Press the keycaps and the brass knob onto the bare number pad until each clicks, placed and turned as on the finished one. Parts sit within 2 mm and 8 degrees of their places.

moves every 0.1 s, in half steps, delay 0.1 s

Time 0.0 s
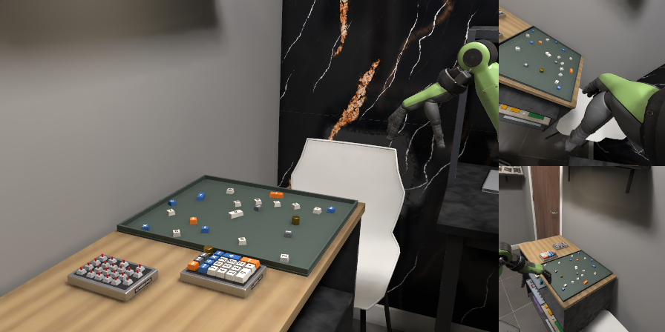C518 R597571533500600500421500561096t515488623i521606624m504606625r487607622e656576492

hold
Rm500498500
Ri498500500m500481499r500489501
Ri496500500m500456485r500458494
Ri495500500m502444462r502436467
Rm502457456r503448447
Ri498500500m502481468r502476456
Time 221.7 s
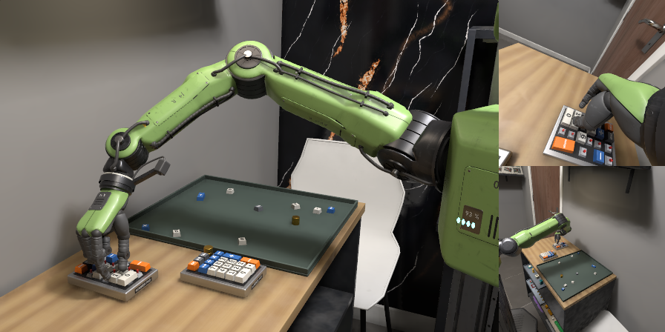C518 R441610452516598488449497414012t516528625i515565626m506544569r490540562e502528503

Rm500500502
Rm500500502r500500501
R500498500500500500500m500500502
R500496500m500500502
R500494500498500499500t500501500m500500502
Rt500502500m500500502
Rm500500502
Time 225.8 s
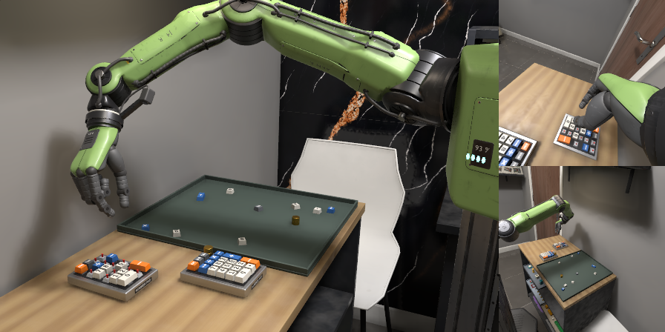C518 R443580455531595496454511412011t515529625i515564625m506544574r490540566e499502496

R502458501e500456500
R502468501e500460500
R502482501e498476499
hold
hold
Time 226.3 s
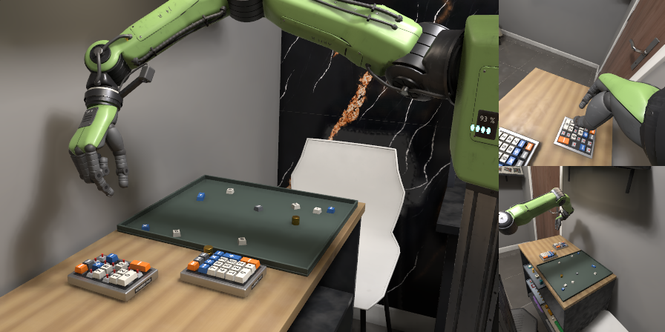C518 R443572456531595496454511412011t515529625i515564625m506544574r490540566e499491496

hold
hold
R501498498
R503504505497500500500t500499500i500502500
R508518519492502501500
R514532537483506502500
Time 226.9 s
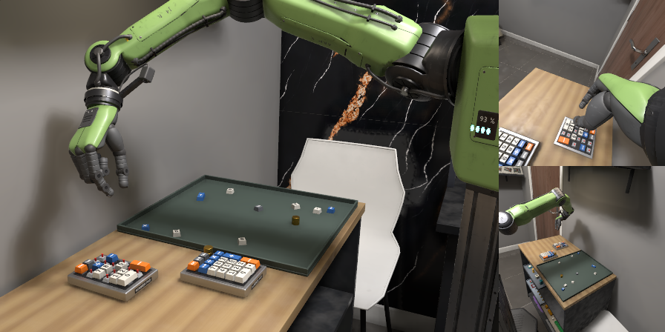C518 R444572456531595496454511412011t515529625i515564625m506544574r490540566e499491497

R521548554476508504500
R527558562472510503500
R531562560471510505500
R534564557471510505500
R535566553472512506500
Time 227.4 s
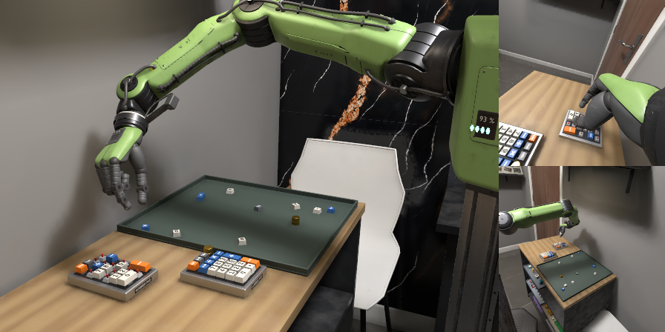C518 R449585468527593473448491415012t515528625i515566625m506544574r490540566e506506517

R536566551472512506500
R536566548471514508500
R536564541474512507500
R531552529481510505500
R522534517488506503500
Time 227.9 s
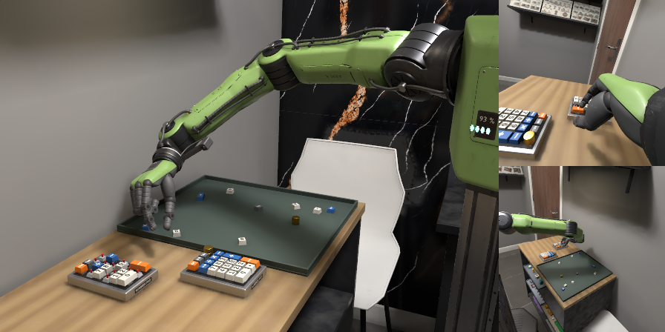C518 R458602481516584448440466427012t515528625i515566625m506544574r490540566e521531533

R509516507
hold
R500500500500500500500
hold
hold
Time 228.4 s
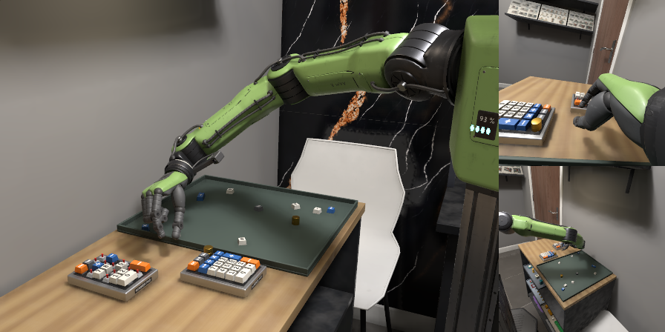C518 R461606483513581443439461431012t515528625i515566625m506544574r490540566e525537535

R500498500
R500490500e500490500
R500480500e500480500
R501468498e500468500
R501458498e500460500
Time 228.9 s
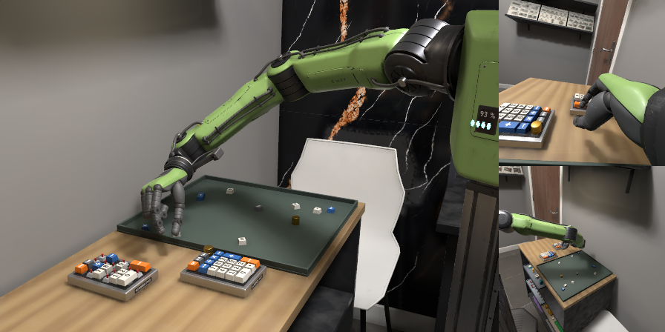C518 R461604483513581442439461431012t515528625i515566625m506544574r490540566e525535535

R501448498e498452499
R502444501e496450499
R502446501e498452499
R503450500e498452499
R503452500e500454500
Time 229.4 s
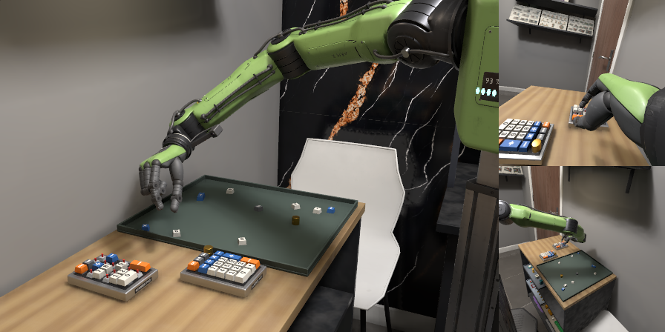C518 R460590483514580442439461431012t515528625i515566625m506544574r490540566e525523535

R503454500e500454500
R503450500e500454500
R503452500e500454500
R503450500e498454499
R503452500e500454500
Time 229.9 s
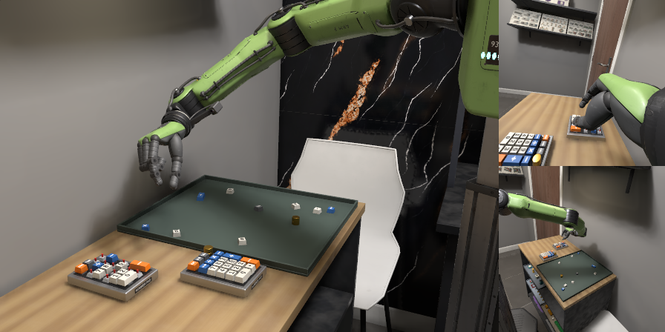C518 R460578483514580442439461431012t515528625i515566625m506544574r490540566e524510535

R503452500e500454500
R503450500e500454500
R503452500e500454500
R503452500e500454500
R503456500e500456500
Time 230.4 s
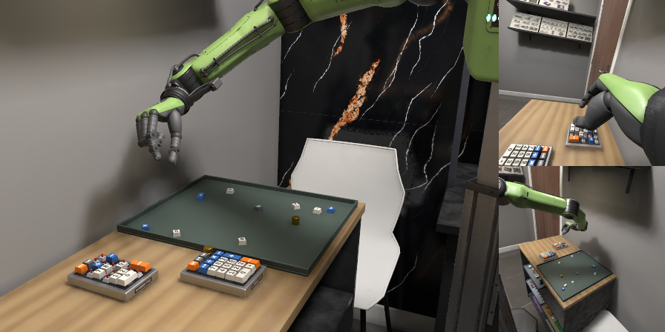C518 R461565483514580442439461431012t515528625i515566625m506544574r490540566e524498535

R503462500e502458501
R501472498e503468502
R501484498e502484501
hold
hold
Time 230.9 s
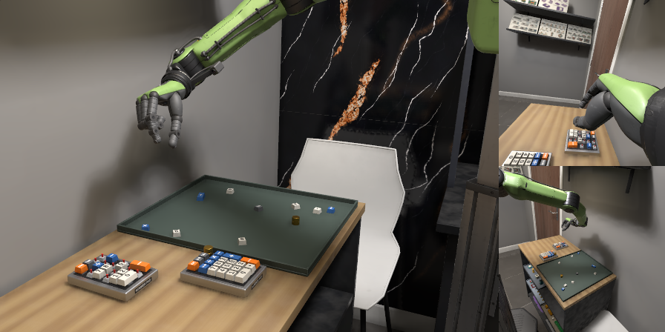C518 R461558483513581443438461431012t515528625i515566625m506544574r490540566e525489535

hold
hold
hold
R508514509505498504500
R518532519512496507500
R528550532517494511500
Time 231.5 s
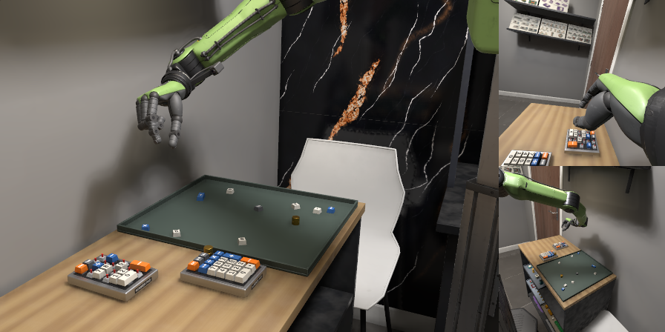C518 R461559483513582444439461430012t515528625i515566625m506544574r490540566e525489535

R536558538520494513500
R539562544522492514500
R541562545523492513500
R543562546523492513500
R541558545521492512500
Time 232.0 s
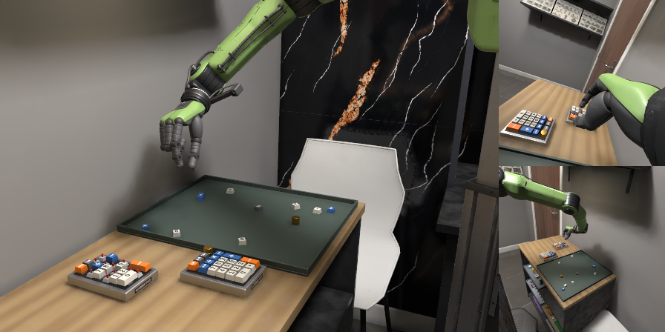C518 R470575494506591460448468421012t515528625i515566625m506544574r490540566e529490537

R533546536517492511500
R526534525514494508500
R514518514
hold
hold
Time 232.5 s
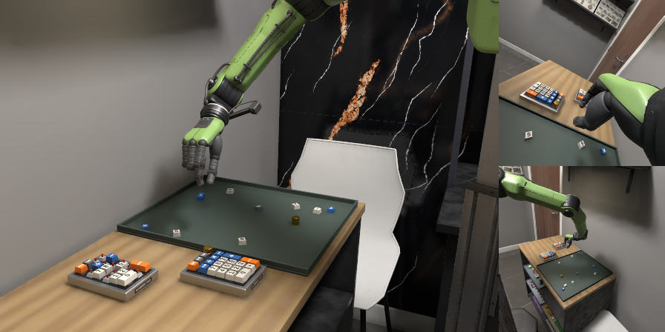C518 R478586503499596473454475414012t515528625i515566625m506544574r490540566e533491539

hold
B500500505
B500500518
B500500537
R498500496 B500500553
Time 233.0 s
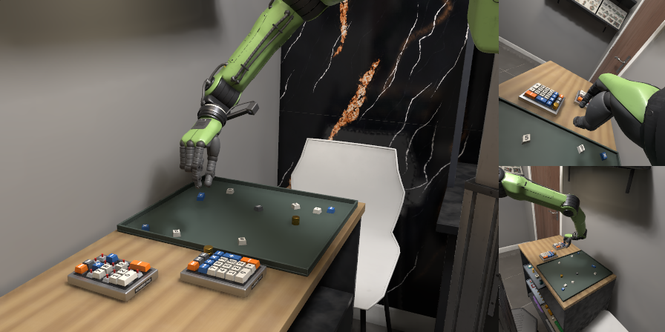C518 R476586499500596473457475413012t515528625i515566625m506544574r490540566e531491538

R498500493 B500500561
B500500561
B500500554
B500500539
R500500503 B500500520
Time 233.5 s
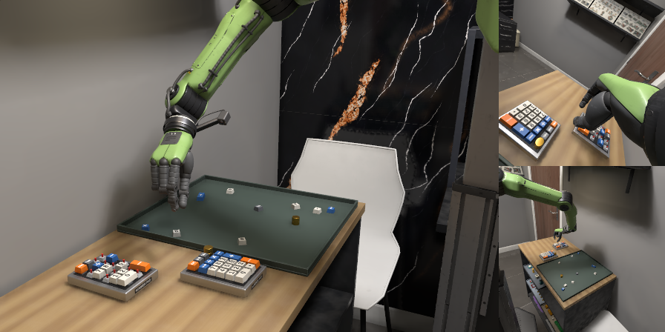C518 R468586469506596474476476406012t515528625i515566625m506544574r490540566e514491519

hold
R501500506500500500500
hold
hold
hold
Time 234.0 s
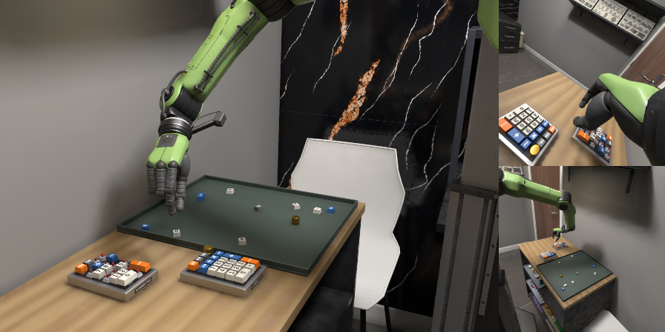C518 R467586467507596474478476405012t515528625i515566625m506544574r490540566e511491515

R513512513503494505500
R527526531504490511500
R543538549508484516500
R551544561510480520500
R558546566513478523500
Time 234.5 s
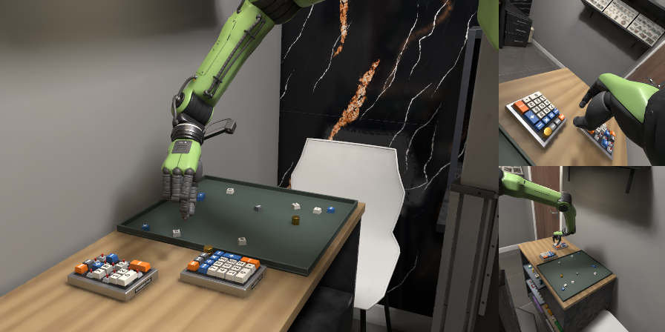C518 R474592474500598478489478403012t515528625i515566625m506544574r490540566e514493517

R561546565513478523500
R562542567513478523500
R562540567513478523500
R563540562514480524500
R562540551513482525500
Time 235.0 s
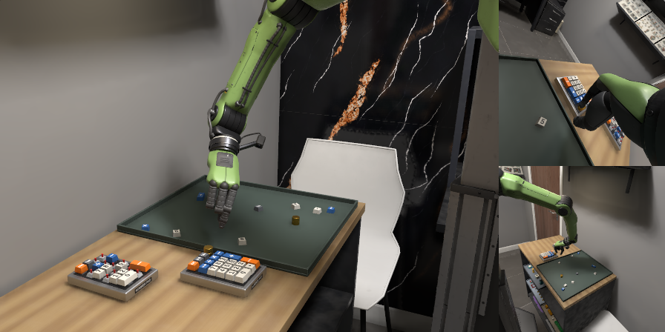C518 R489604493482598487512489401012t515528625i515566625m506544574r490540566e524495524

R550534534510486520500
R535526517508492516500
R518518506507498511500
R507514501502502507500
R501508498500504503500
